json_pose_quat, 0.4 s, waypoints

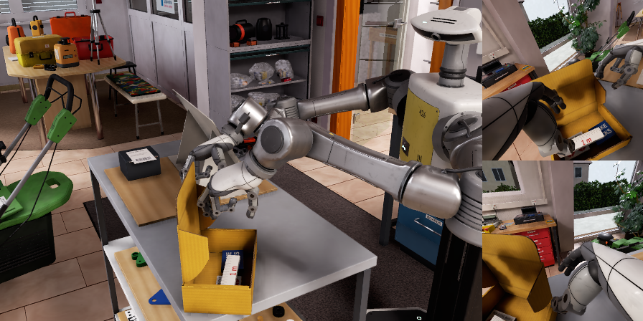R 704 156 174, 7 62 -78, 99 -11 0, 51, tips 13 17 134, 25 84 136, 7 84 135, -11 43 72. L 632 346 208, -3 -28 -96, -99 10 1, 61, tips 12 -12 134, 25 -90 135, 7 -89 135, -11 -43 72. Base. Camera 625 1208 692, -2 -92 -39, -100 3 -2
{"right": {"position": [0.704, 0.156, 0.174], "rotation": [0.218, -0.704, -0.630, -0.247], "gripper": 0.051, "thumb": [0.013, 0.017, 0.134], "index": [0.025, 0.084, 0.136], "middle": [0.007, 0.084, 0.135], "ring": [-0.011, 0.043, 0.072]}, "left": {"position": [0.632, 0.346, 0.208], "rotation": [0.109, 0.664, -0.734, 0.095], "gripper": 0.061, "thumb": [0.012, -0.012, 0.134], "index": [0.025, -0.090, 0.135], "middle": [0.007, -0.089, 0.135], "ring": [-0.011, -0.043, 0.072]}, "base": [0.000, 0.000, 0.000]}

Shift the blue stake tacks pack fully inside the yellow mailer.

{"right": {"gripper": 0.052}, "left": {"position": [0.640, 0.263, 0.074], "rotation": [0.038, 0.673, -0.739, 0.022], "gripper": 0.070, "thumb": [0.011, -0.008, 0.134], "index": [0.025, -0.094, 0.135], "middle": [0.007, -0.094, 0.135], "ring": [-0.011, -0.044, 0.071]}, "base": [-0.001, 0.001, 0.000]}
